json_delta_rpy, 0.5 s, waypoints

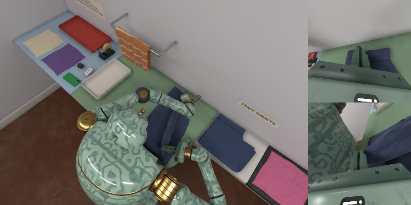R 290 -108 100, -36 90 -22, 88 25 -41, 4. L 692 -3 72, 75 47 -47, -4 -67 -74, 5. Base. Camera 18 -254 1129, 40 32 -86, 62 -79 -1

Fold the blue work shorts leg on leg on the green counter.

{"right": {"position": {"x": -2.2, "y": -14.2, "z": -17.4}, "rotation": {"roll": 2.7, "pitch": -5.9, "yaw": -4.9}, "grip": 0.01}, "left": {"position": {"x": 0.2, "y": -1.3, "z": -2.9}, "rotation": {"roll": 4.3, "pitch": -0.1, "yaw": 0.6}, "grip": 0.00}, "base": {"forward": 0.0, "left": -0.1, "turn_left": 0.0}}
